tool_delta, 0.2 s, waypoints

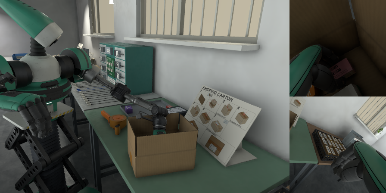R -262 249 465, 42 91 -5, 90 -42 -10, 0, tips 13 43 123, 22 50 125, 3 50 126, -13 51 122, -27 53 109. L 42 544 738, -22 98 -2, -24 -3 97, 31, tips 15 -24 124, 21 -70 125, 4 -70 125, -12 -68 122, -27 -68 110. Base. Camera 574, 0 31 95, 100 -1 0

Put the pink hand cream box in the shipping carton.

R500500500t501501499i500498499m500498499r501500499l500500500 L500500500500500500486t499500500i500501500m499500500r500500501l500500500 B500500500
